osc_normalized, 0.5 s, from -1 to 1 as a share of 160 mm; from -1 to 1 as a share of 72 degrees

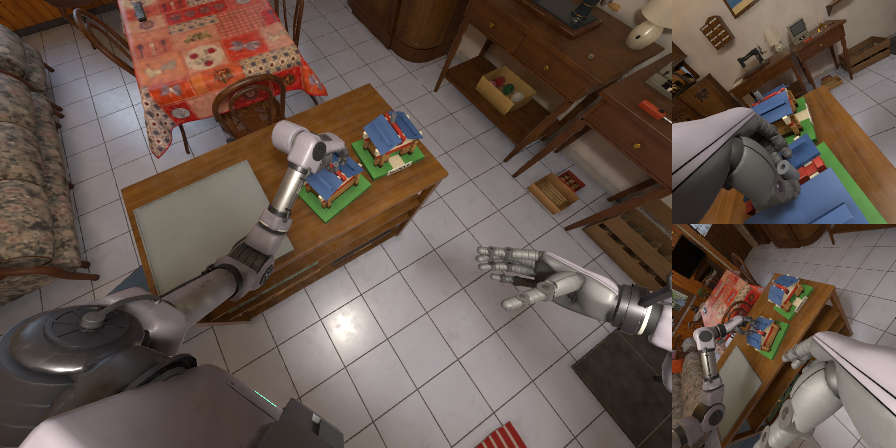R 399 -174 428, -50 80 -33, 77 24 -59, 96, tips 15 -12 123, 26 105 124, 5 106 125, -16 106 122, -40 102 103. L 606 255 186, 4 -11 -99, -94 32 -7, 28, tips 15 -25 124, 22 -68 125, 5 -67 125, -11 -40 64, -27 -39 56. Base. Head 30 69. Camera 209 28 837, 32 18 -93, 50 -87 0

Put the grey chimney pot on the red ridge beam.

[0.000, 0.000, 0.000, 0.000, 0.000, 0.000, -1.00, 0.000, 0.000, 0.000, 0.000, 0.000, 0.000, 0.000, 0.000, 0.000, 0.000, 0.000, 0.000, 0.000, 0.000, 0.000, -0.475, -0.207, 0.321, 0.000, 0.000, 0.000, -0.05, -0.004, 0.082, 0.000, 0.007, -0.076, 0.000, 0.000, -0.080, 0.000, 0.000, 0.000, 0.000, 0.000, 0.000, 0.000, 0.000, 0.000, 0.000, 0.000, 0.000]
